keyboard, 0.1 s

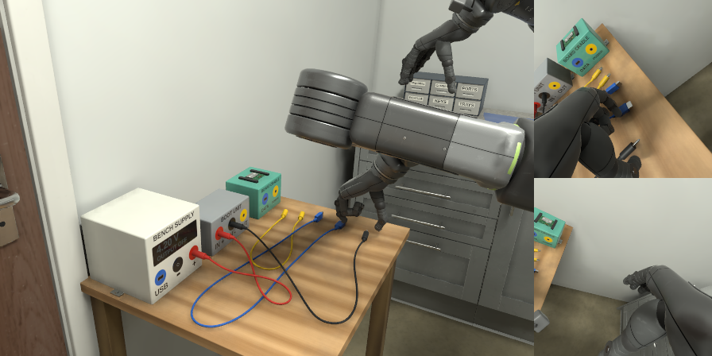R 351 198 1003, 0 100 0, -66 0 75, 96, tips 15 -12 123, 21 106 124, 4 106 125, -13 107 122, -28 104 102. L 208 476 877, 8 100 -6, 84 -9 -54, 42, tips 15 -7 120, 15 -84 118, 7 -44 74, -10 -40 66, -21 -40 59. Base. Camera 501, 0 39 92, 100 -1 0

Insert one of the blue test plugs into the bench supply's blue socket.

L> r4 x16 thumb 0 -2 -1 index 0 3 -1
